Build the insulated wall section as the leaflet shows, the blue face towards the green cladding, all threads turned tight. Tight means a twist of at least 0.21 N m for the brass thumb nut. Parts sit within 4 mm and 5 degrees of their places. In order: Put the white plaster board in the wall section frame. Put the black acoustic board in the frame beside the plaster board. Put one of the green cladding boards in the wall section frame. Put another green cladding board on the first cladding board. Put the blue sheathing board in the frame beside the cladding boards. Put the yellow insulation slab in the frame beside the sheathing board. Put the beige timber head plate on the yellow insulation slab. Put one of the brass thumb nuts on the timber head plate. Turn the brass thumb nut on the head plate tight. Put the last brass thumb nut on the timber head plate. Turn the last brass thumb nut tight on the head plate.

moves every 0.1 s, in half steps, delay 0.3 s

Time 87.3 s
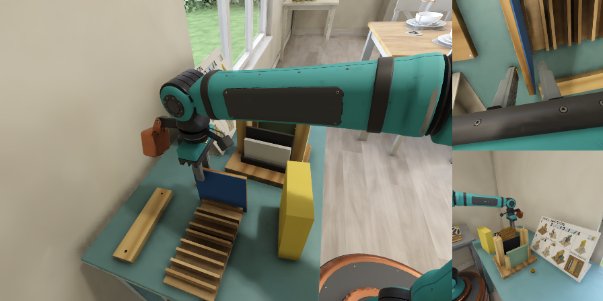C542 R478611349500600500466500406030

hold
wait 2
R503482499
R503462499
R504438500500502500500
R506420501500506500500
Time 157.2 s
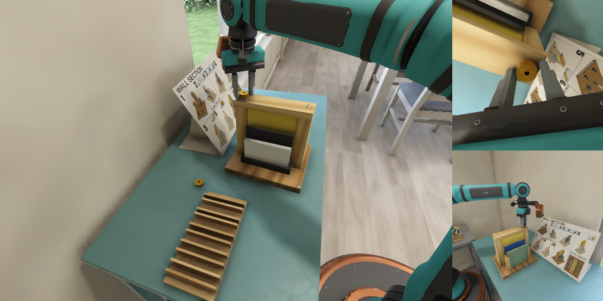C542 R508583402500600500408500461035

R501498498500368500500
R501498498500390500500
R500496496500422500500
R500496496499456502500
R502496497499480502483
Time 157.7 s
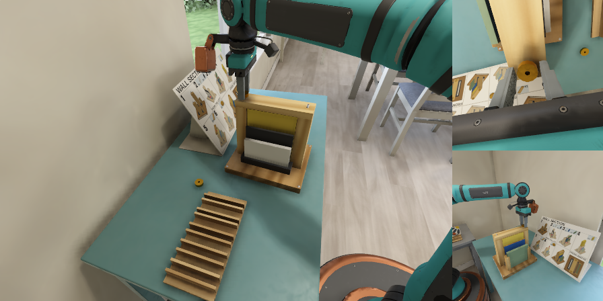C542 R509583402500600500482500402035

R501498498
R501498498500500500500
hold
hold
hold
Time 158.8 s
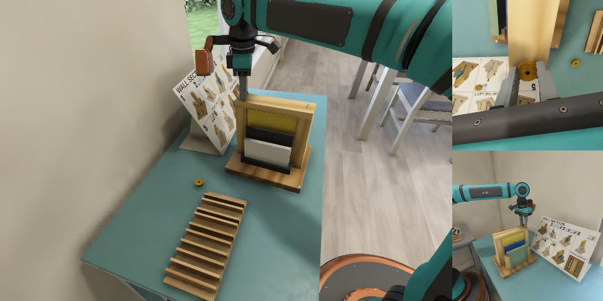C542 R508583402500600500468500405026

R500498496500638500500
R500498496500638500500
R500498496500638500500
R500498496500638500500
R500498496500638500500
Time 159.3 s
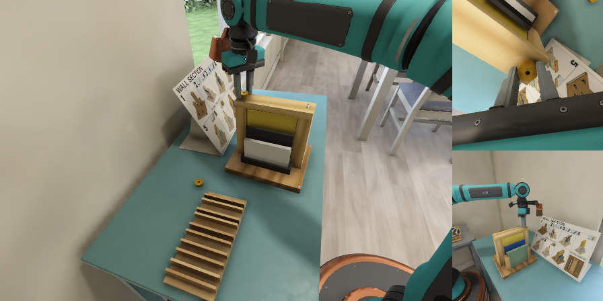C542 R509583403500600500402500479026

R500498496500636500500
R499498497499626502500
R499498497499612502500
R499498497500596500500
R499498497500586500500
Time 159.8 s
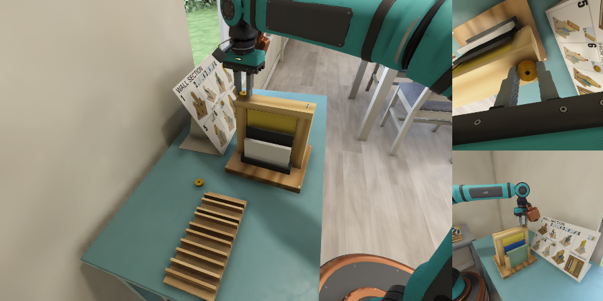C542 R509583402501600500430500571026

R499498497500576500500
R501498498500566500500
R502496497500544500500
hold
hold
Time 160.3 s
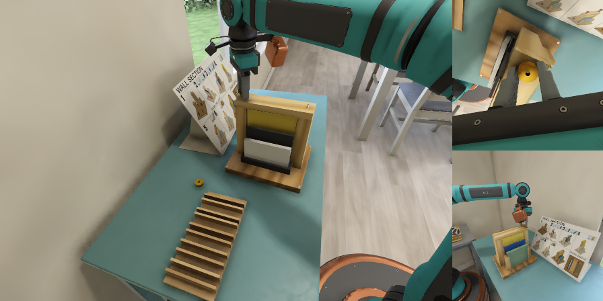C542 R508583402500600500484500599028

hold
hold
hold
R501496498500500500514
hold
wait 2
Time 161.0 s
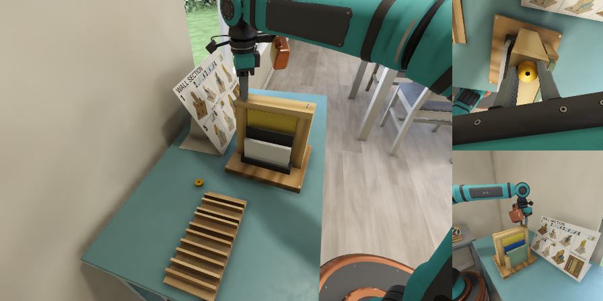C542 R508583402500600500494500600036

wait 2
R500480496
R499464494500496500500
R488450485500474500500
R477450476500450500510
R465468466500424500500
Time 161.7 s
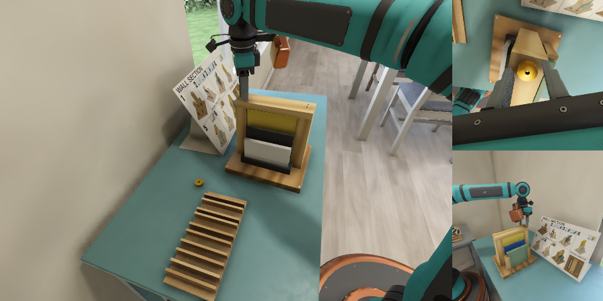C542 R508581402500600500494500600042

R456490461502410501500
R452512456500404500500
R452524456500402500500
R452532456500402500500
R454536457499402502500
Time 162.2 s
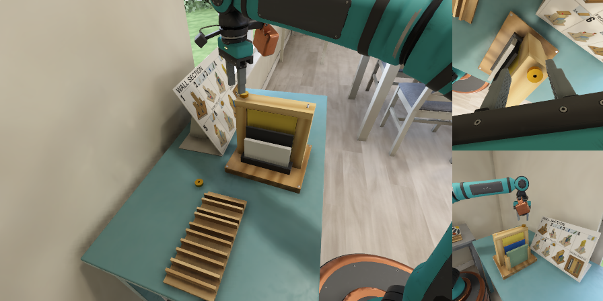C542 R501576396501600500444500583052

R454536457499404502500
R456538458499404502500
R453538459501404503500
R454538457501404503500
R454538457500404500500
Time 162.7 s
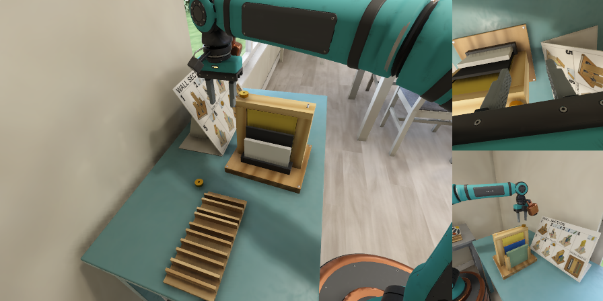C542 R491584387501600500403501525052

R456538458500404500500
R454544460500406500500
R456548461499406502500
R458556462499410502500
R460564463499414502500
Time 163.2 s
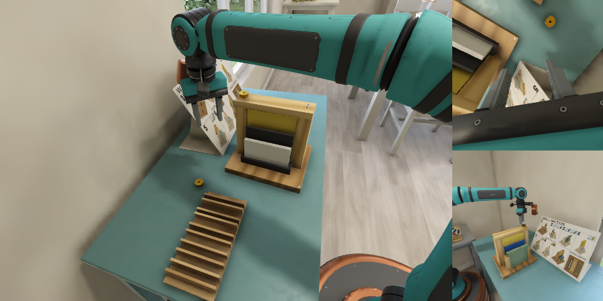C542 R480593379501600500411501455052

R463576465500420500500
R465586466500428500500
R470598472500438500500
R477608476499448502500
R483612482499462502500
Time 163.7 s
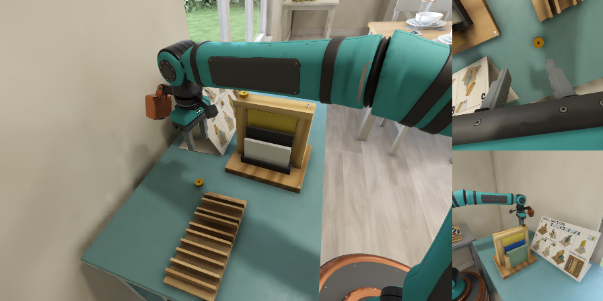C542 R471608371501600500455500411052

R489608488499474502500
R494588494
R498564496502494501500
R501534498
R502514497
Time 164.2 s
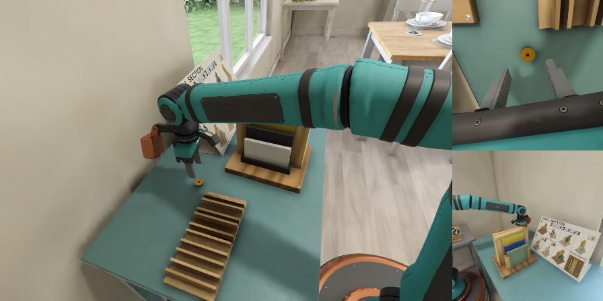C542 R467631368501600500482500402052

hold
R501498498
hold
hold
hold
hold
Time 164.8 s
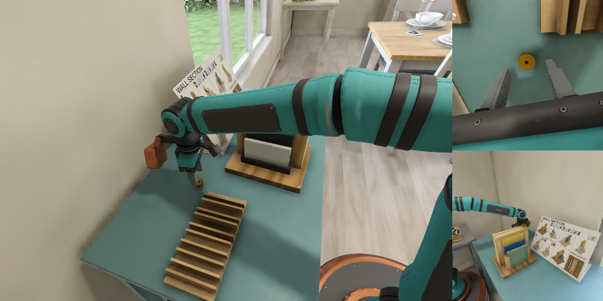C542 R467636368500600500482500402052

hold
R502496501
hold
hold
R501498498
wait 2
R503508499500504500500
R503520499500506500500
R502534501
R500540500500504500500
R500538500
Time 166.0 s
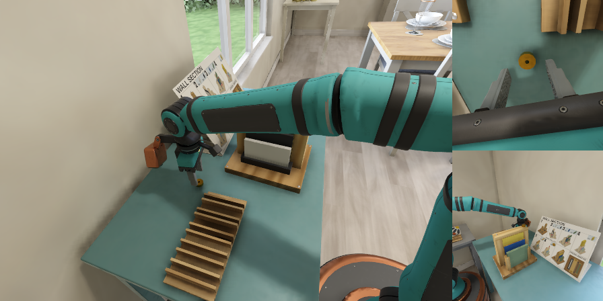C542 R468636368500600500481500402052

R501530498
R501518498
hold
hold
R503498499500500500460
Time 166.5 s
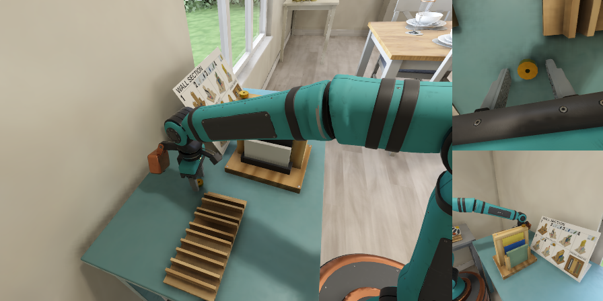C542 R467644368500600500479500402052

hold
hold
R501496498
hold
hold
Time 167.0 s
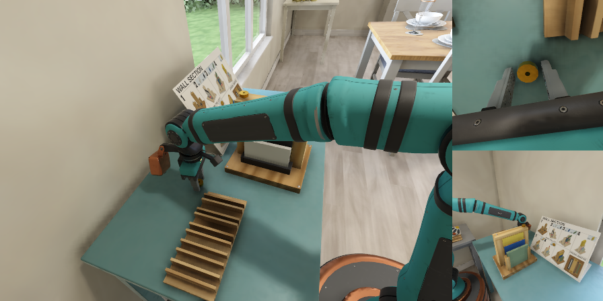C542 R468645368500600500479500402026

R501480498
R506460499500498500500
R513428501500492500500
R524404503499484502500
R539392506500474500500
R552390507500464500500
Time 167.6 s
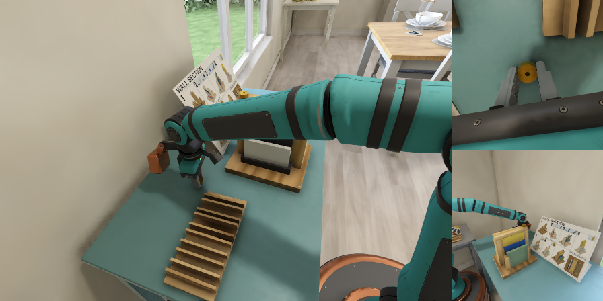C542 R468640368501600500480500402026

R565396510500456500500
R574404511500450500500
R580412512500446500500
R584418513500444500500
R589424513501442498500
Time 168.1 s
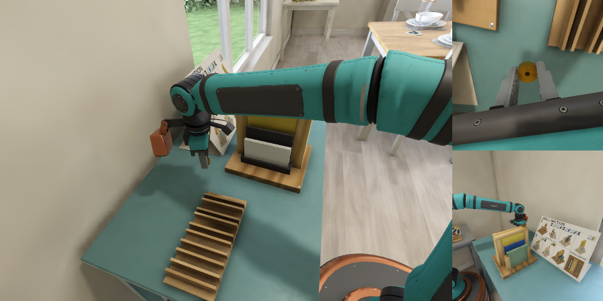C542 R479618370500600500507500400026

R590428514501440498500
R590430514501438498500
R590432514498438499500
R591432512499438497500
R592432515501438498500
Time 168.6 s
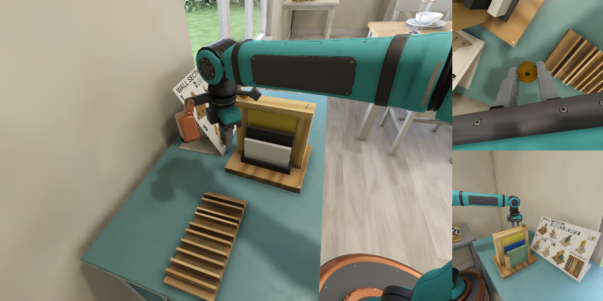C542 R498602373500600500549500413026

R593430514501438498500
R593432514500438500500
R590432514500438500500
R590434514501438498500
R592436515501438498500
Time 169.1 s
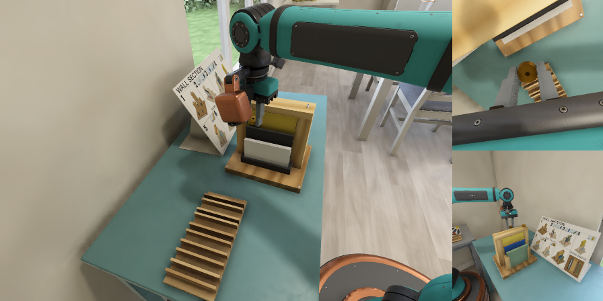C542 R517587376500600500583500444026

R595438515501436498500
R597448514501434498500
R597460514501434498500
R590490514501440498500
R577520513501448498500
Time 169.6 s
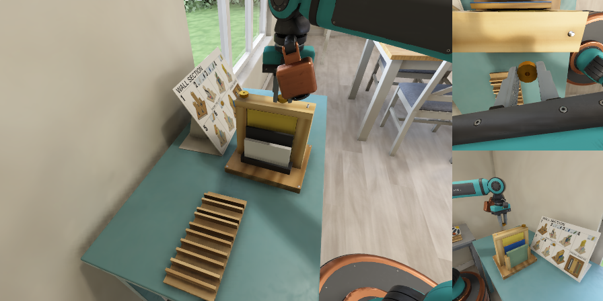C542 R537574380499600500599500489026

R551542509501466498500
R528544504501482498500
R510530499
hold
hold
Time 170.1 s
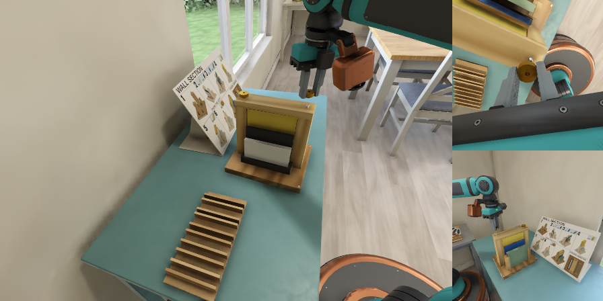C542 R551578382500600500597500523026

hold
R501500498
R502504497
R502508497
R502510497
R501512498
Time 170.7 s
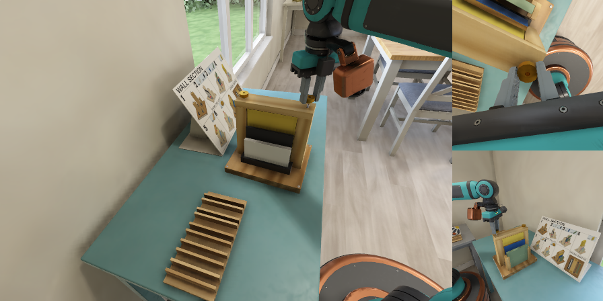C542 R552580382500600500597500523026

R501512498
hold
hold
hold
R501500498499544502500
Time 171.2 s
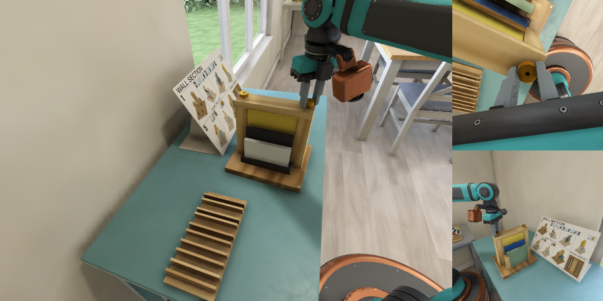C542 R552583382500600500597500523026

R499500497499590502500
R499500497500624500500
R499500497499634502500
R499500497499636502500
R499500497499638502500
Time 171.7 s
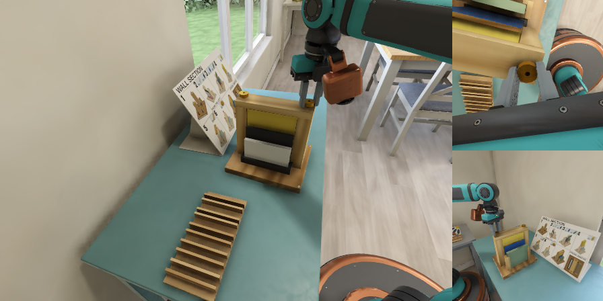C542 R552583382501600500599499483026

R499500497500638500500
R499498497502638501500
R499498497502638501500
R501498498502638501500
R501498498502638501500
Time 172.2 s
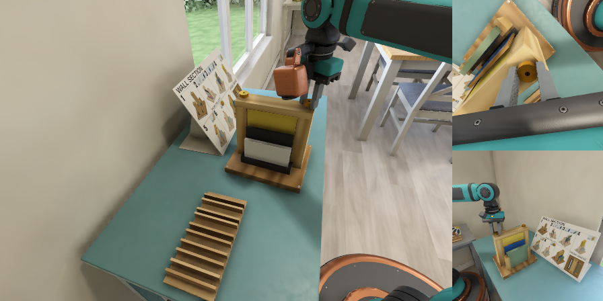C542 R552583382501600500538499407026

R501498498502636501500
R501498498502636501500
R501498498502636501500
R501498498502636501500
R501498498500636500500
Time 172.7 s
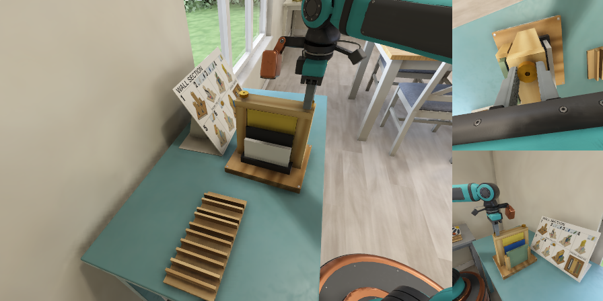C542 R552583383500600499441500419026

R501498498500636500500
R501498498500636500500
R501498498501636498500
R499498497501636498500
R499498497500636500500
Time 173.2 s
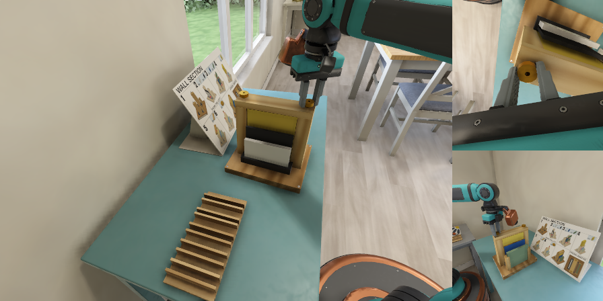C542 R552583383500600500400500508026

R499498497500636500500
R500498496500638500500
R500498496500638500500
R500498496500636500500
R499498497500636500500
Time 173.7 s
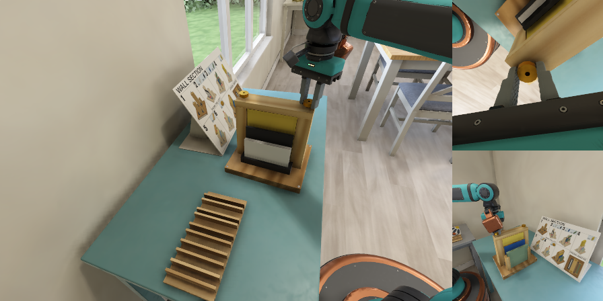C542 R552583383500600500454500589026

R499498497500636500500
R499498497500636500500
R499498497500616500500
R499498497500574500500
hold
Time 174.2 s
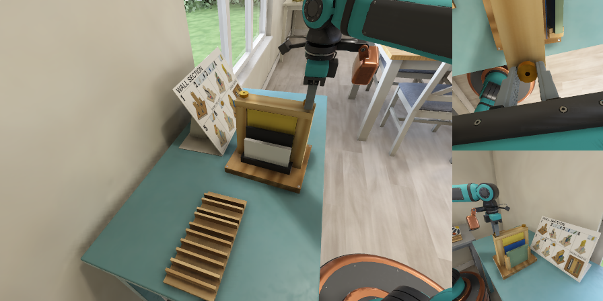C542 R552583382500600500552500585026

hold
hold
hold
R501498498500498500510
R501498498500498500509
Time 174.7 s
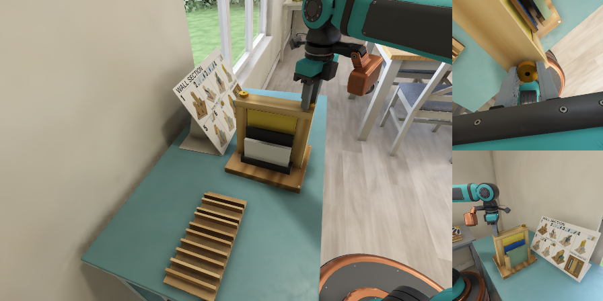C542 R552583382500600500577500564026

hold
hold
R501498498500480500500
R501498498500438500500
R501498498500396500500
R501498498500372500500
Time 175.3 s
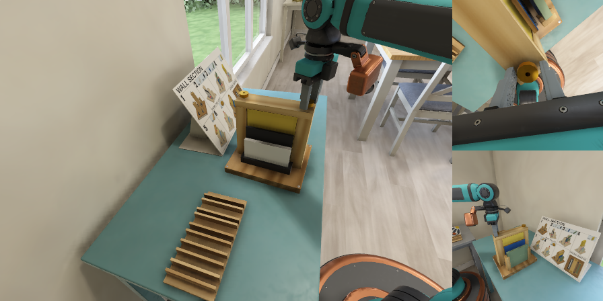C542 R552583382500600500576500565035

R499498497500366500500
R499498497500364500500
R501496498500364500500
R501496498502364501500
R501498498502364501500
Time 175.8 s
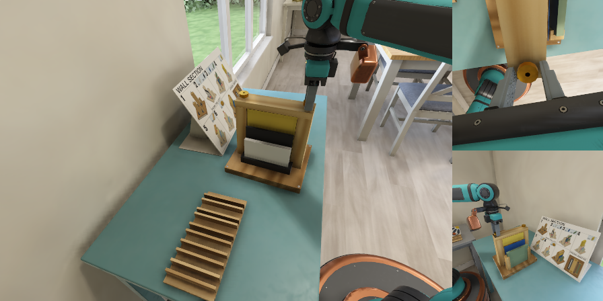C542 R552583382500600500507500600035

R502498497502364501500
R502498497500362500500
R502498497500364500500
R501498498500364500500
R501498498502364501500
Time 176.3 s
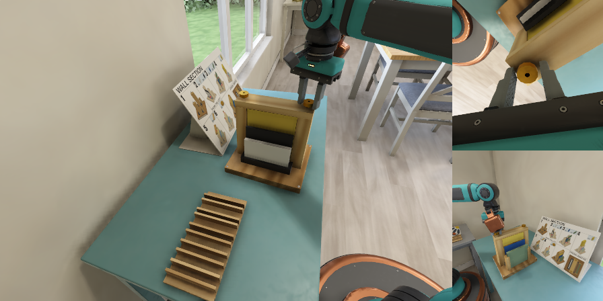C542 R552583382500600500419500559035

R501498498502364501500
R501498498500364500500
R501498498500364500500
R501498498500364500500
R502496497500364500500
